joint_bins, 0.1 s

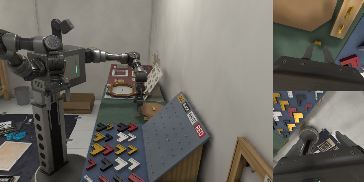R joints 146 46 -132 114 -78 34 147, 450 -375 1171, 0 0 -100, 0 -100 0, 110. L joints 88 42 -109 93 -69 -3 -4, 528 334 850, 0 -1 -100, 57 -82 1, 33. Torso joints 757. Base. Camera 1246 -1055 1643, -44 82 -37, 87 49 5

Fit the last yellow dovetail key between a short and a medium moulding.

128 128 128 128 128 128 128 255 128 129 128 128 128 128 127 77 128 128 128 128
